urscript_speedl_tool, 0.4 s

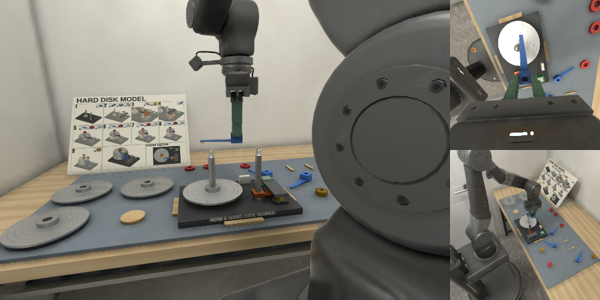R 25 79 506, -1 100 1, 1 -1 100, 26. Base. Camera 261, -1 24 97, 100 3 0

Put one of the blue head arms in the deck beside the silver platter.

speedl(in_tool([-0.095, -0.073, 0.000, 0.00, 0.00, -0.33]), a=5)
rq_move(216)
set_base([0.000, 0.000, 0.000])
